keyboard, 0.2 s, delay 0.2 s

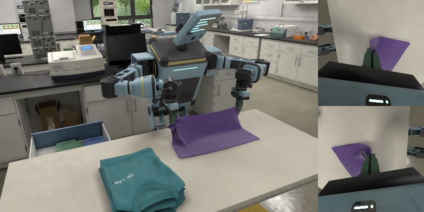R 54 593 1241, 5 100 2, -31 0 95, 4. L 458 593 1398, -7 100 -2, 38 1 -92, 3. Base. Camera 1516, -1 37 93, 100 3 0

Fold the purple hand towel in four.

R> d10 f2 s25 x1 L> d12 f3 s28 x1
